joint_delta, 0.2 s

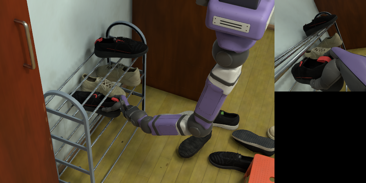R joints 7 3 65 24 0 84, 543 -162 469, 91 11 -41, 12 -99 0, 57, tips 16 6 123, 21 79 123, 4 77 123, -13 79 119, -28 86 105. Torso joints 17. Base. Camera -167 1093 1819, 30 -68 -66, -91 -42 2

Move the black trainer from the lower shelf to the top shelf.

R505483522495498497485t500530494i500484498m500485496r500496500l500501499
